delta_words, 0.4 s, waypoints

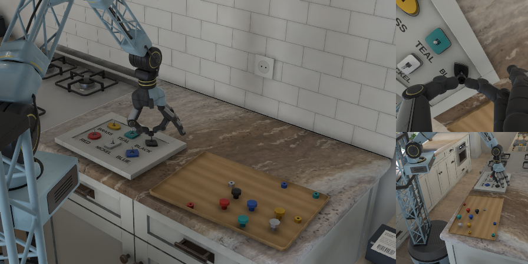R -141 932 1737, 5 100 1, 97 -5 23, 11, tips 0 -19 158, 30 105 171, 0 15 160, -30 105 171. Camera 1913, 1 47 88, 100 -2 0

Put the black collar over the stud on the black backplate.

R down 6 away 2 close 11t500502499i500500500m500497498r500500500
